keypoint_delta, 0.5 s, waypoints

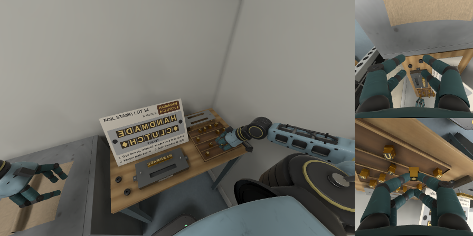R 224 530 349, -36 88 30, -64 1 -77, 9, tips 19 -12 130, 19 12 131, -19 5 127, -19 -5 128. L -408 436 117, 28 96 6, -22 0 98, 33, tips 19 25 131, 19 -24 131, -19 -24 131, -19 24 131. Base. Head -28 45. Camera 1455, 0 71 71, 100 0 0

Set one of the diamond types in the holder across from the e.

R372483473454500427490500431t500520490i500470481m500478485r500522485 L499500500502501496500501505t500499500i500500500m500500500r500500500 B500500500
